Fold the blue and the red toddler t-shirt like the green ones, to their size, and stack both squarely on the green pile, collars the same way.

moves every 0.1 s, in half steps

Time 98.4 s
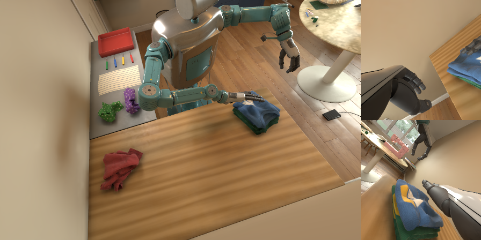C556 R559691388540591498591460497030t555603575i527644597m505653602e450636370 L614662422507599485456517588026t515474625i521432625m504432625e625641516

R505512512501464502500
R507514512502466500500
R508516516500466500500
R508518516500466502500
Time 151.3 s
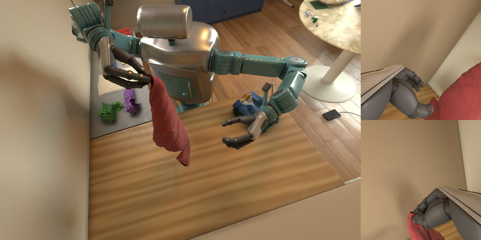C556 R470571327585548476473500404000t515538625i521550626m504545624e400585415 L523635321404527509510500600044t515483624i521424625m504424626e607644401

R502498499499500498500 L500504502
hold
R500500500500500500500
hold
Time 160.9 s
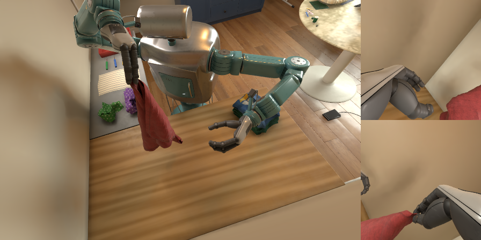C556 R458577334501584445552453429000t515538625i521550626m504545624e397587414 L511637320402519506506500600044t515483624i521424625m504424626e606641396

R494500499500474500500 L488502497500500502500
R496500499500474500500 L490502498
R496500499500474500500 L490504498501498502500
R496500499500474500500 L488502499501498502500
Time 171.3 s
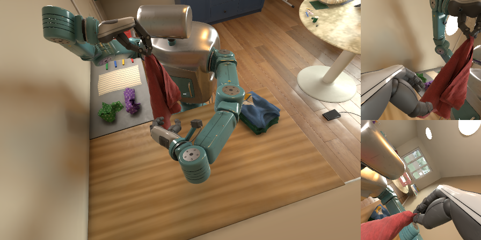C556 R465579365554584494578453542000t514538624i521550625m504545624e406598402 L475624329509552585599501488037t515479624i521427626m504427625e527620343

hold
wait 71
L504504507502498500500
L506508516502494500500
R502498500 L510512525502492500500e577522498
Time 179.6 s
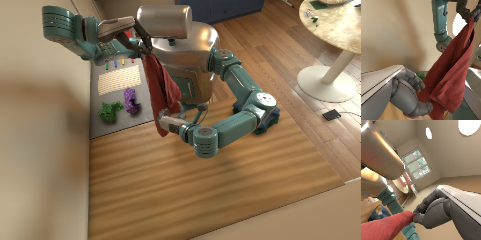C556 R466578365554584494578453542000t514539624i522550626m504545624e406598402 L476632345498550586600500502037t515479624i521427626m504427625e555633344

L492518533e512530503
L491516535e510528502
L493512537
L493510537
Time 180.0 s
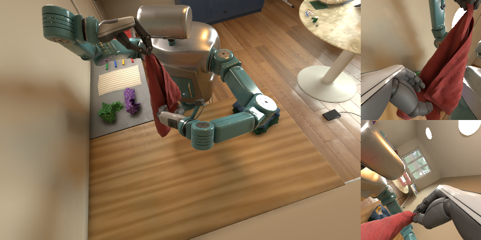C556 R466578365554584494578453542000t514539624i522550626m504545624e406598402 L475635353498550586600500502037t515479624i521427626m504427625e558639344

L495508536
L499506529
L501504521
hold
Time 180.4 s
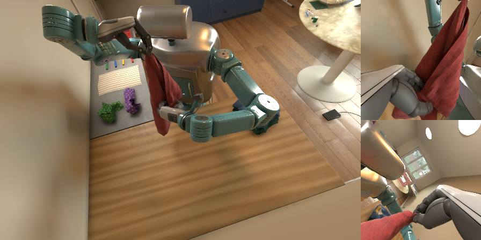C556 R466578365554584494578453542000t514539624i522550626m504545624e406598402 L475637359498550587600500502037t515479624i521427626m504427625e560640345

L501500504
hold
hold
hold
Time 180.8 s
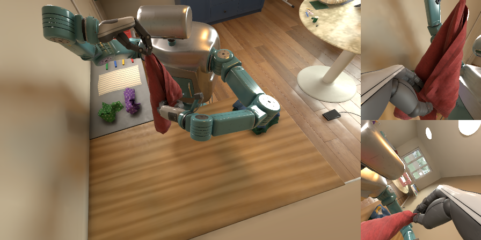C556 R466578365554584494578453542000t514539624i522550626m504545624e406598402 L475637360498550587600500502037t515479624i521427626m504427625e561640345

hold
hold
hold
hold
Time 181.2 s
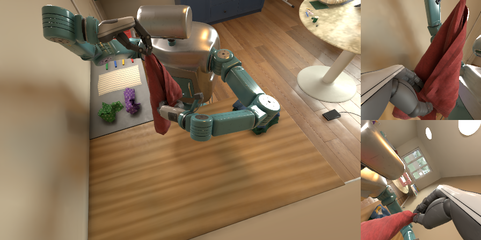C556 R466578365554584494578453542000t514539624i522550626m504545624e406598402 L475637360498550587600500502037t515479624i521427626m504427625e561640345

hold
hold
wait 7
L497500495
L494500492
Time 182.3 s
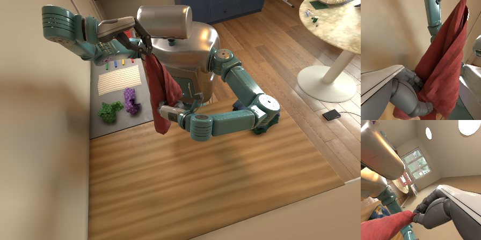C556 R466578365554584494578453542000t514539624i522550626m504545624e406598402 L474637359498550587600500502037t515479624i521427626m504427625e560640345

L492498490
L491498487
L491500494
L491502504
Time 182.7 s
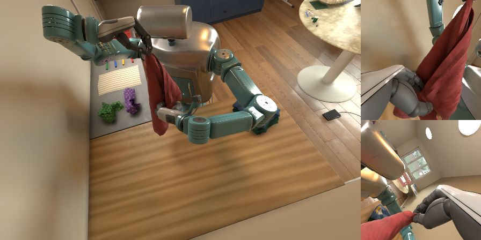C556 R466578365554584494578453542000t514539624i522550626m504545624e406598402 L473636357498550587600500502037t515479624i521427626m504427625e558640344

L493500513
L494500515
L496500517
L498500518
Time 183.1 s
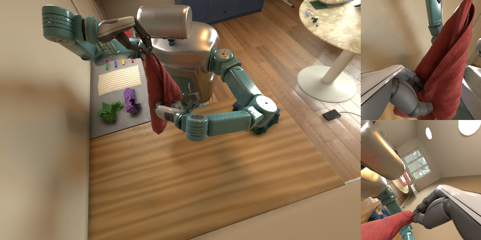C556 R466578365554584494578453542000t514539624i522550626m504545624e406598402 L471637360498550587600500502037t515479624i521427626m504427625e558640344

L502500517
L504500516
L511500513
L515498508
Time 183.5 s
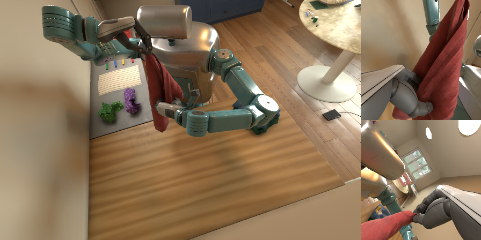C556 R465578365554584494578453542000t514539624i522550626m504545624e406598402 L472637364498550587600500502037t515479624i521427626m504427625e560640345

L514498503
L510500502
hold
hold
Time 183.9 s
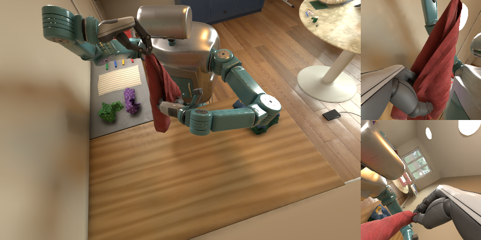C556 R466578365554584494578453542000t514539624i522550626m504545624e406598402 L475636364498550587600500502037t515479624i521427626m504427625e562640346

L500500500
hold
hold
hold
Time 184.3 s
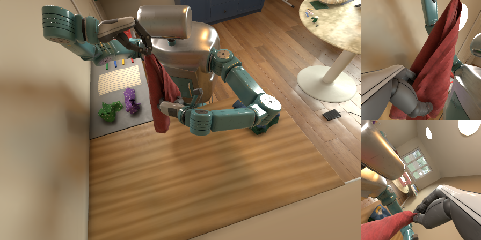C556 R466578365554584494578453542000t514539624i522550626m504545624e406598402 L475636364498550587600500502037t515479624i521427626m504427625e562640346

hold
hold
hold
hold
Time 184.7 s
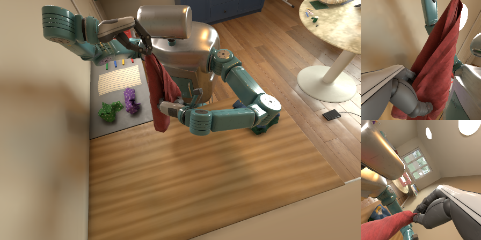C556 R466578365554584494578453542000t514539624i522550626m504545624e406598402 L475636364498550587600500502037t515479624i521427626m504427625e562640346

hold
hold
hold
hold
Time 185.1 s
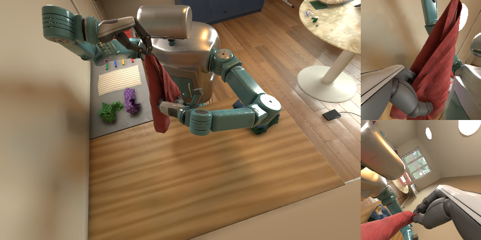C556 R466578365554584494578453542000t514539624i522550626m504545624e406598402 L475636364498550587600500502037t515479624i521427626m504427625e562640346

hold
hold
hold
hold
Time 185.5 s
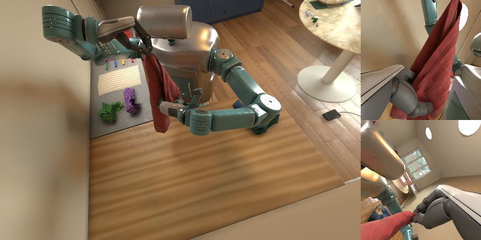C556 R466578365554584494578453542000t514539624i522550626m504545624e406598402 L475636364498550587600500502037t515479624i521427626m504427625e562640346

hold
hold
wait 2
Lt500497500i500504500m500503500
L499500498t500494500i500506500m500505500
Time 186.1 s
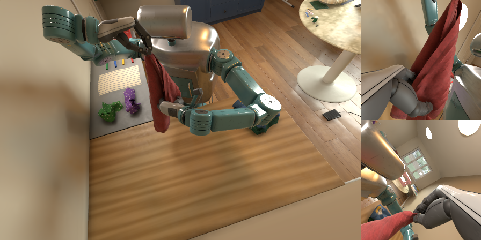C556 R466578365554584494578453542000t514539624i522550626m504545624e406598402 L475636364498550587600500502034t515478624i521429626m504428626e562640346

Li500506500m500506500
L498502500t500495500i500507500m500506500
L498502500t500496500i500507500m500506500
Lt500496500i500507500m500506500
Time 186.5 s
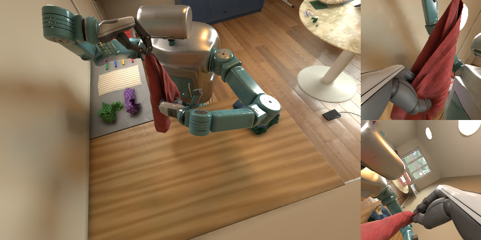C556 R466578365554584494578453542000t514539624i522550626m504545624e406598402 L474637364498550587600500502020t515472624i521438626m504436626e562641346

L499500498t500496500i500507500m500506500
L497500497t500496500i500507500m500506500
Lt500496500i500507500m500506500
L499500498t500495500i500507499m500506500
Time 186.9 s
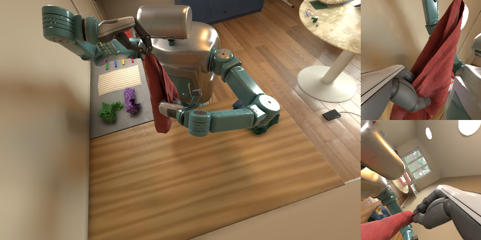C556 R465578365554584494578453542000t514539624i522550626m504545624e406598402 L474637364498550587600500502007t516467624i521446626m504443626e561641346

L499500498t500495500i500508498m500506499
L499502498t500495500m500506499
Lt500494500m500506500
L498500500t500497499m500505500
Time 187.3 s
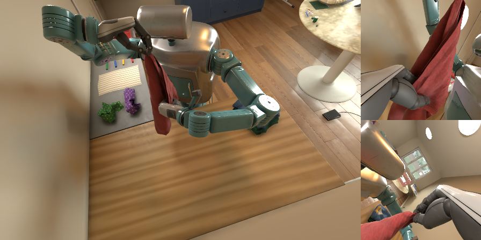C556 R466578365554584494578453542000t514539624i522550626m504545624e406598402 L473637363498550587600500502002t515466626i522449626m504449626e561641346

L498500500t500494498i499502499m500501499
Lt501479493i498512495m501506496
Lt503465485i497521490m501510494
Lt505457477i496528485m501514492
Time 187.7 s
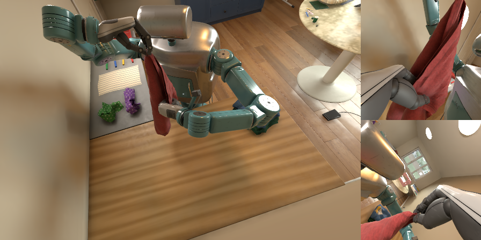C556 R466578365554584494578453542000t514539624i522550626m504545624e406598402 L473637363498550587600500502000t515464625i521449626m504450625e560641345

hold
hold
hold
hold
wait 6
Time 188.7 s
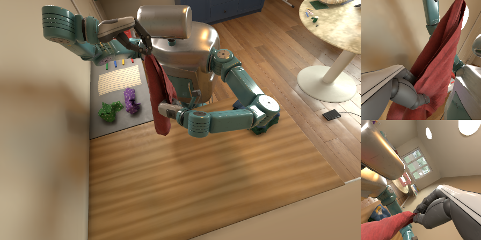C556 R466578365554584494578453542000t514539624i522550626m504545624e406598402 L473637363498550587600500502000t516464625i522449626m505450625e560641345

R499502498502506500500 L505498495498498500500
R499502498501514502500 L511496490496494499500
R495502495503520503500 L515492487494492499500
R496500493505526503500 L520490484492490498500e528484513
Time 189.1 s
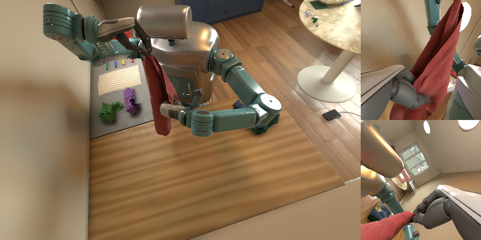C556 R465579365552585490582454534000t514539624i522550626m504545624e402599402 L475636361495552585600500506000t516464625i522449626m505450625e563640346

R496502491505528503500 L523490481492488500500
R498502491505528503500 L523488481492488500500
R496502491505528503500 L523488481490490498500
R496502491505530503500 L523488481490490498500
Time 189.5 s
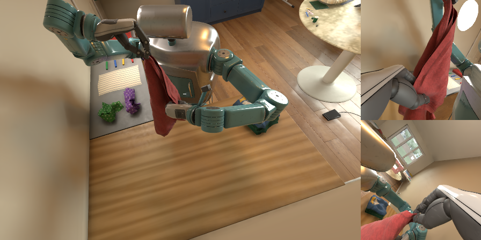C556 R464579362547587484588455514000t515539624i522551626m504545624e396599405 L480634357489558581599500514000t516464625i522449626m505450625e568637349

R498504493505530503500e470492520 L523486481492488498500
R498504491505528503500 L526486480492488498500
R498504491507528504500 L526486480492490498500
R498504491507528504500 L524486479490490498500
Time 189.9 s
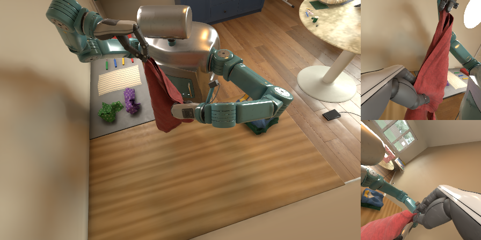C556 R463580360541589478590457493000t515539624i522551626m504545624e391598409 L484631353483562576598500522000t516464625i522449626m505450625e572635351

R498504491508528500500 L524486477490488498500
R499504489511528499500 L524484477489486495500
R499506487513526497500 L525482475489484493500
R499506487513526497500e490490516 L525482475489484493500
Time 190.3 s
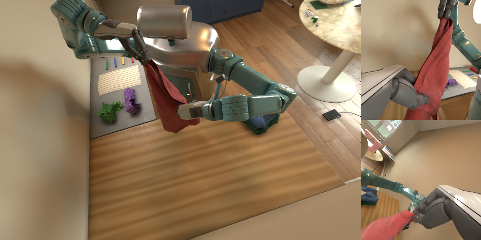C556 R463581358537590478586458472000t515539624i522551626m504545624e388596411 L489628347478569569595499532000t516463625i522448626m505450625e576633354

R497508487513526497500e492486517 L527482474489484495500
R497508489513526497500 L527480474489484495500t505459478
R499508487513526497500 L525478473489484493500
R499510487513526497500 L525478473489486493500e510482511
